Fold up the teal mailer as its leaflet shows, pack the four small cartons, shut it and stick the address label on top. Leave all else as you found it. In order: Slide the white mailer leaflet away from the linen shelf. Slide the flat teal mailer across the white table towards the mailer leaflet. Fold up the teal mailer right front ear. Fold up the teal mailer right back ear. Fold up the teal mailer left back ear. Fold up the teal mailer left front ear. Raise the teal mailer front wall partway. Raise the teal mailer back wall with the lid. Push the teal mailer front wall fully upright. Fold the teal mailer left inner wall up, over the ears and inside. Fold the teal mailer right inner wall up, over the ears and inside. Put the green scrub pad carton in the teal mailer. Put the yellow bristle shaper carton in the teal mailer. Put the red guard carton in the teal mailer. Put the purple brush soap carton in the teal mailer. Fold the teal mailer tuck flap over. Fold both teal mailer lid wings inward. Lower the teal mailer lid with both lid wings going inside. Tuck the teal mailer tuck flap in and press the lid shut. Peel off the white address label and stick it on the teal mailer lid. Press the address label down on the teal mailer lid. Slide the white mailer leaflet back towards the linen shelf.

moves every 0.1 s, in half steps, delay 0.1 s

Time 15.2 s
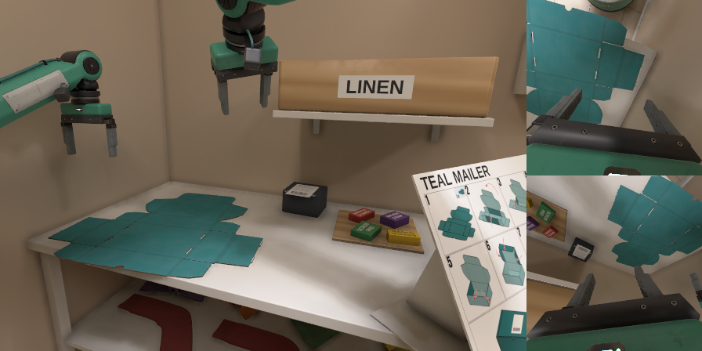C515 R488514407498589546403510476070e554458315 L388544449500600500402500518110e347524373

R483528423453544513500
R484520427455540510500
R486512435463534506500
R486506444469526505500
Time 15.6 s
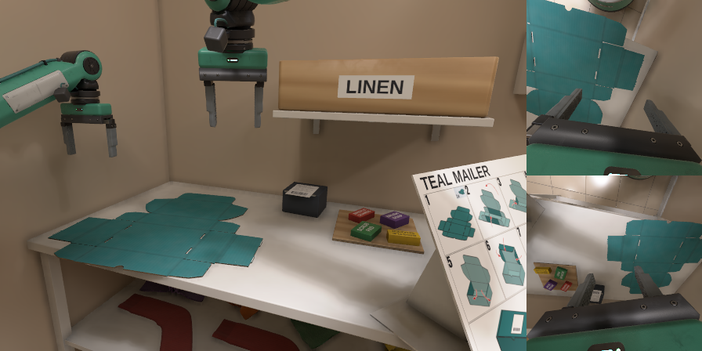C515 R485518392500599516400499505070e553459319 L388544449500600500402500518110e347524373

R488502455474520502500
R490498464479516499500
R494498476487510500500e494510510
R495498487
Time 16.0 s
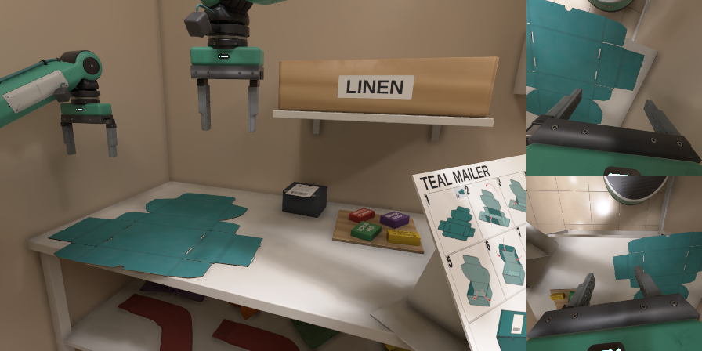C515 R483519384500600500401500517070e552460320 L388544449500600500402500518110e347524373

R498498492497502499500
hold
R497498499
hold
B501498501
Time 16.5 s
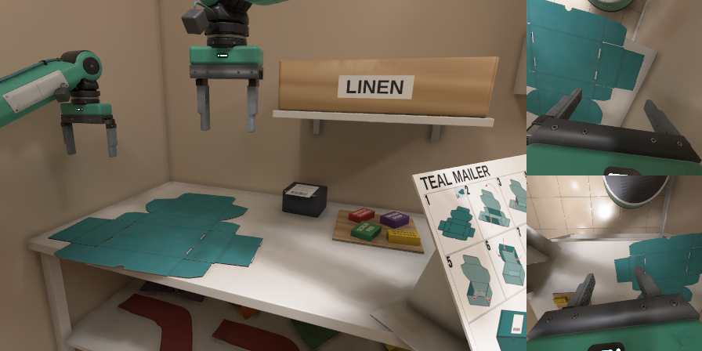C515 R483519384500600500402500518070e552460321 L388544449500600500402500518110e347524373

B503491505
B508478512
B513465520
B517454526
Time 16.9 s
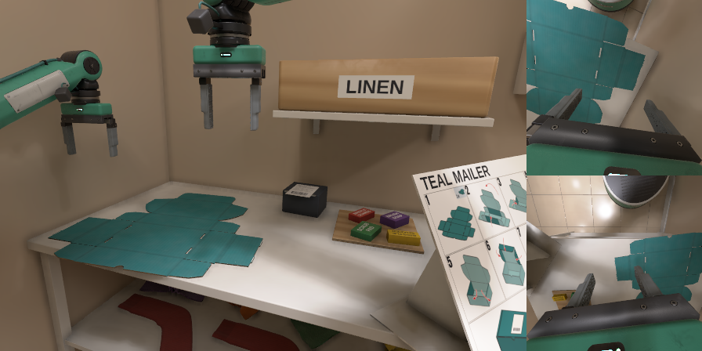C515 R487518388501600500401501514070e559460327 L390544450501600500401501515110e353524373

B520447529
B522442532
B522442532
B520446531
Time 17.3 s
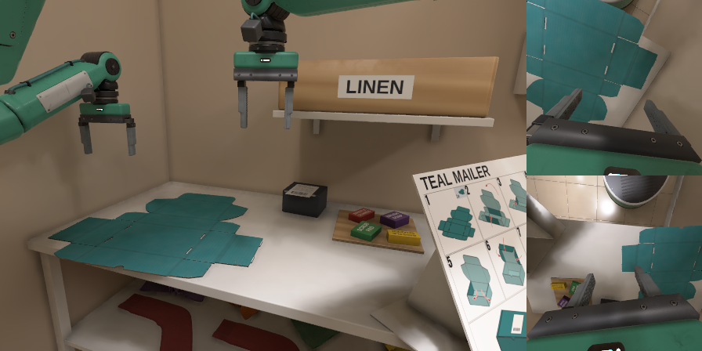C515 R503519402500600500400500505070e578460347 L400544455500600500400500506110e369524374

B518453527
B514464521
B509476513
B504489506
